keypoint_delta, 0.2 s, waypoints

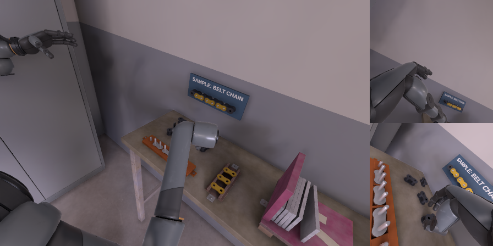R 105 488 527, 17 96 22, -5 -21 98, 35, tips 17 21 123, 26 73 124, 6 73 124, -13 40 67. L -457 203 700, 96 19 -22, -28 39 -88, 96, tips 17 13 122, 29 -106 123, 6 -107 125, -18 -107 121. Base. Camera 568, 6 60 80, 99 -10 0

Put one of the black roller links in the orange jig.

R513502512504499492485503500t500500500i500500500m500500500r500500500 L500500500
